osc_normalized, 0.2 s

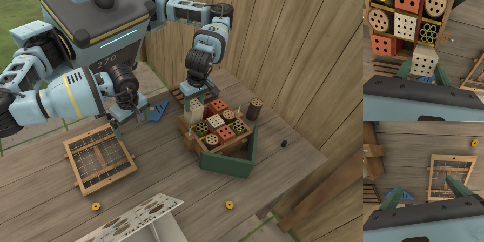R 437 -182 1000, 0 0 -100, 0 -100 0, 110. L 506 60 974, 0 -1 -100, -28 -96 1, 55. Base. Camera 891 -446 1651, -42 47 -77, 73 68 2

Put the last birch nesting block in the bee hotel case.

[0.000, 0.000, 0.000, 0.000, 0.000, 0.000, -1.00, 0.000, 0.000, -0.137, 0.000, 0.000, 0.000, 0.15, 0.000, 0.000, 0.000]
